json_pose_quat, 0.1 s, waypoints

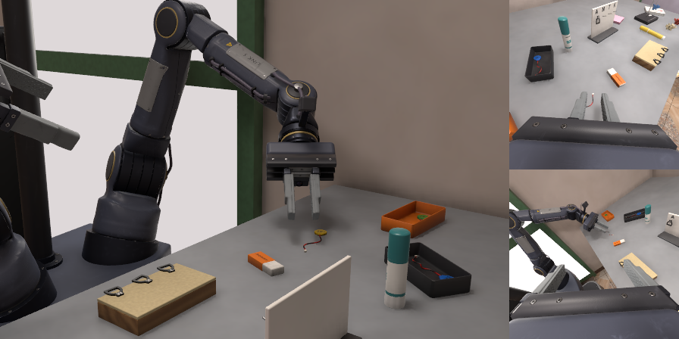R 384 -275 233, 23 85 -47, 83 -42 -35, 110. L 553 44 53, 42 -67 -61, -85 -53 0, 26. Camera 936 -723 340, -51 82 -25, 85 53 1
{"right": {"position": [0.384, -0.275, 0.233], "rotation": [0.389, -0.774, -0.371, -0.334], "gripper": 0.110}, "left": {"position": [0.553, 0.044, 0.053], "rotation": [0.212, 0.785, -0.436, 0.385], "gripper": 0.026}}

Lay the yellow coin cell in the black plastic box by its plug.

{"right": {"position": [0.384, -0.276, 0.233], "rotation": [0.388, -0.774, -0.372, -0.334]}, "left": {"position": [0.563, 0.031, 0.038]}}
